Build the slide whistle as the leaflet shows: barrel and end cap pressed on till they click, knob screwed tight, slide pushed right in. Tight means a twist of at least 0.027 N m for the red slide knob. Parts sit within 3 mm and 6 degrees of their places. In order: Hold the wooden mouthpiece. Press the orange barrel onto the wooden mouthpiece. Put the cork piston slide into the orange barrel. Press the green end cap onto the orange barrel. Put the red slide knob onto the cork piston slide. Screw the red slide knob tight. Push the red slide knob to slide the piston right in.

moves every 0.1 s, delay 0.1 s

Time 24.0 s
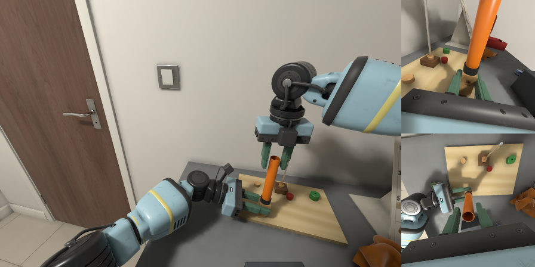C526 R553567339500600500599500488036e605523283 L556599337596518480479500402028e455581288

R501496501
R502481502
R506469506
R516476517500502500500
R527491528499504500500
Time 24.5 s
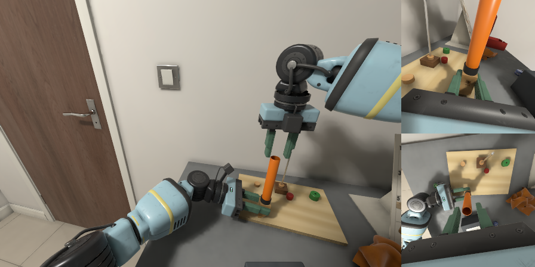C526 R555557341500600501599500487036e603520283 L556599337596518480479500402028e455581288

R532503533499506500500
R532510533500508499500
R532516531501509499500
R529522528501510500500
R523529521501508500500
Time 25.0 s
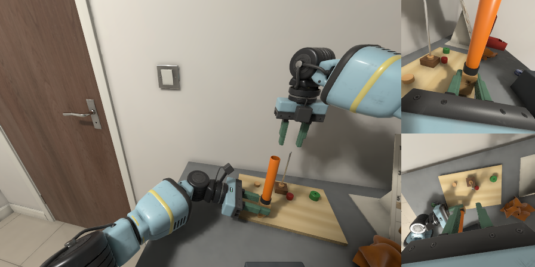C526 R573561358500600499596500473036e597522287 L556599337596518480479500402028e455581288

R515534514501505499500
R508531508500503500500
R502523503
R500512501
hold
